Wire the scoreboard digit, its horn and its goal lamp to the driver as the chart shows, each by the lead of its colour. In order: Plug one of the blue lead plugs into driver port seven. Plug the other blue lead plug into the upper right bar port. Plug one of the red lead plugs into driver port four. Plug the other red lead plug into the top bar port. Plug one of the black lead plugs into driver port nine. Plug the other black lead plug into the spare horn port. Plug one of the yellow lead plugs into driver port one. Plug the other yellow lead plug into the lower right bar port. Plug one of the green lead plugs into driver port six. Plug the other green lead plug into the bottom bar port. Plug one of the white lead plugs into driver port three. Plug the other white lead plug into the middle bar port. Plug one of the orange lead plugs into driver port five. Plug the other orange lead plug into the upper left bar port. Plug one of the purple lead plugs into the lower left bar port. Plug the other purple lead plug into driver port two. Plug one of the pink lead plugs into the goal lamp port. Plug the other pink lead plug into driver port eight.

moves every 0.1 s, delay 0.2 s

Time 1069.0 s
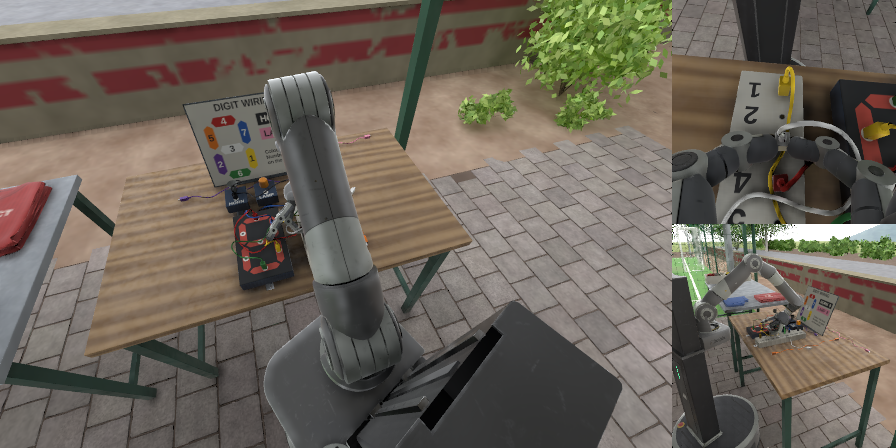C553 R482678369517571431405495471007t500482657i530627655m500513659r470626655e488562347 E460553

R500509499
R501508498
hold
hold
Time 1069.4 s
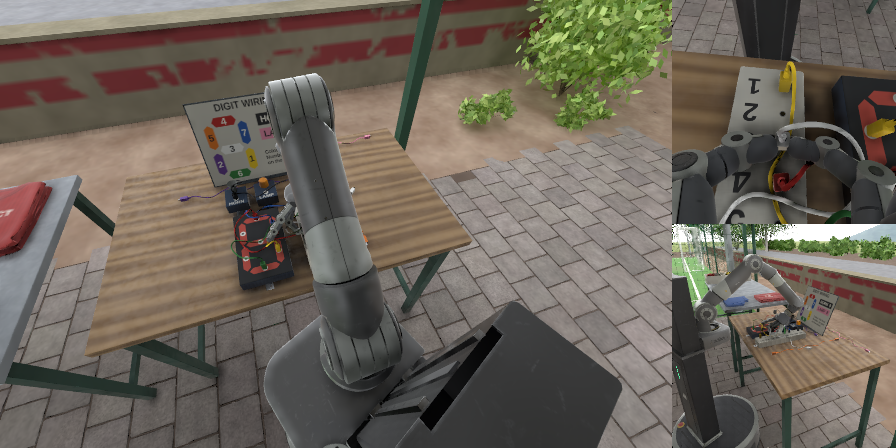C553 R482679370517571431405494471007t500482657i530627655m500513659r470626655e488563348 E459553

hold
R500502499
R500498500
R501494500
R500490499
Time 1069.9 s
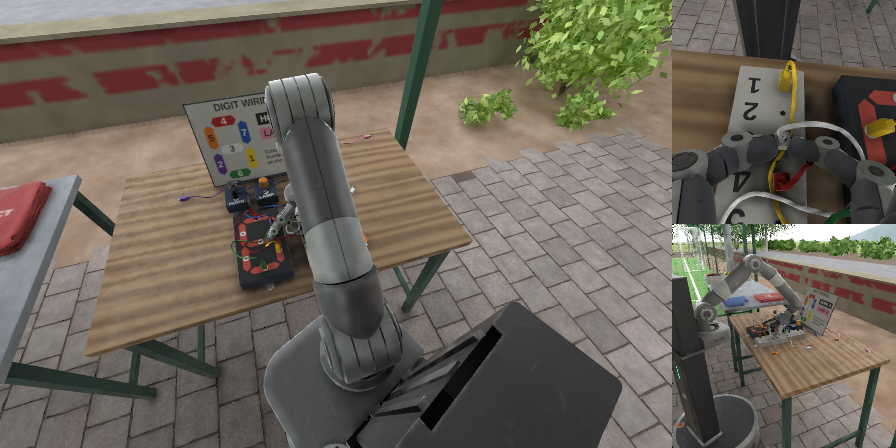C553 R482679369517571431405494471007t500482657i530626655m500513659r470626655e488562347 E459553

R498489499
R496491498
R493497497
R491501496
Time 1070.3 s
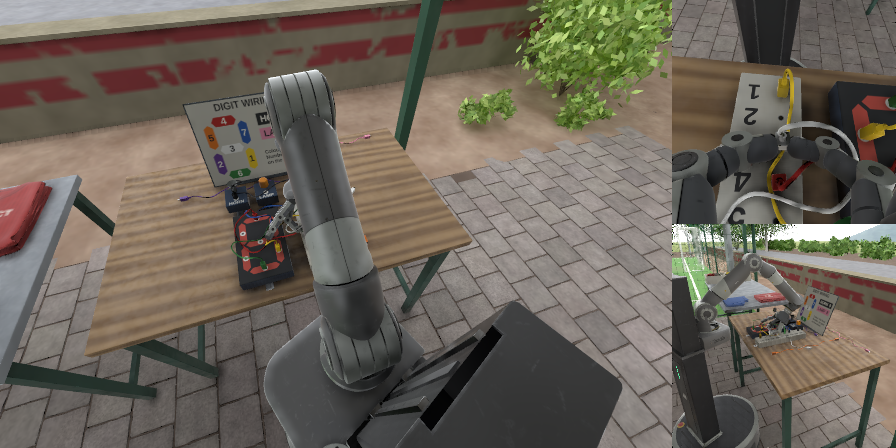C553 R481675369517571431405495471007t500482657i530626655m500513659r470626655e488560346 E459553

R494504497
R499507499
R505505502e497504502
R511502505
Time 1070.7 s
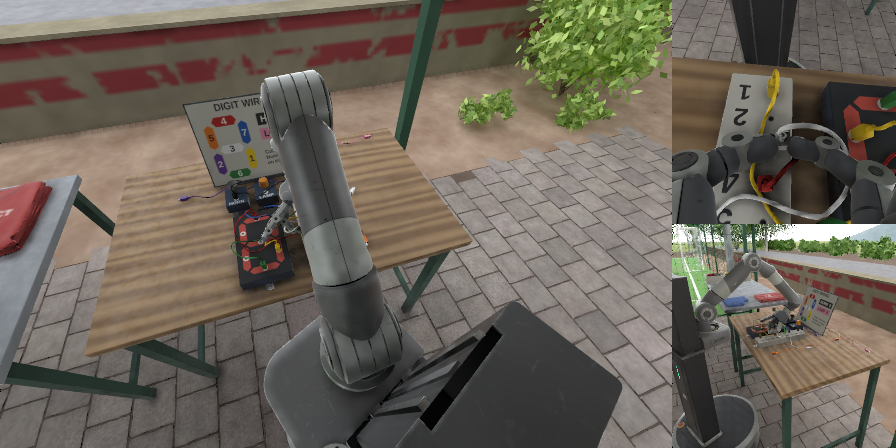C553 R479677368517570431405495470007t500482657i530626655m500513659r470626655e487561346 E460553

R520500505
R528500505
R531500505
R532500505
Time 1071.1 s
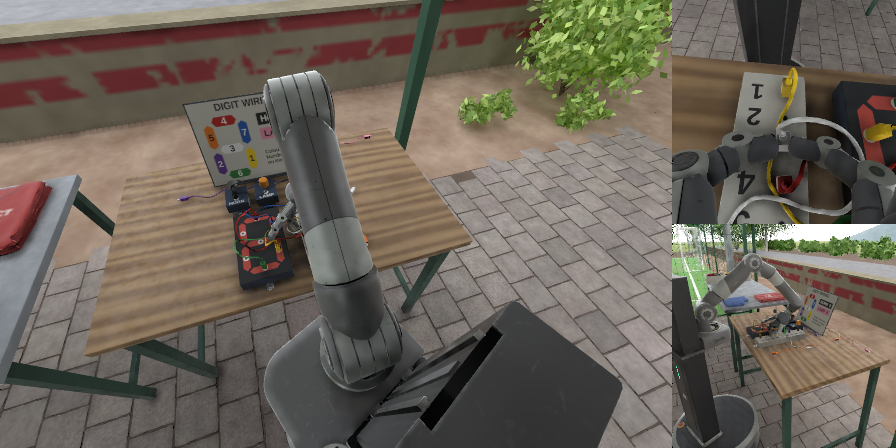C553 R486677370516570431405494471008t500484658i530627654m500515660r470626655e490561347 E459553

R517501502
R502500500
R486500499
R474500497i500500501
